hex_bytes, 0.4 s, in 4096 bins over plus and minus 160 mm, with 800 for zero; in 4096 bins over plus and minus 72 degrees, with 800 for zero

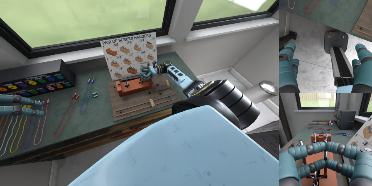R -4 501 458, -95 4 -31, -31 -1 95, 0, tips 19 -6 108, 19 6 108, -19 6 108, -19 -6 108. L -342 250 62, 0 100 0, 81 0 59, 112, tips 19 66 131, 19 -66 131, -19 -66 131, -19 66 131. Base. Head -36 58. Camera 630, 0 85 52, 100 0 0

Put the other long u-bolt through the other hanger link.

7F8804803800800800F3680073D8688009028A880090F8A98006F18B5800800800800800800000800800800800800800800800800800800800800800800800800
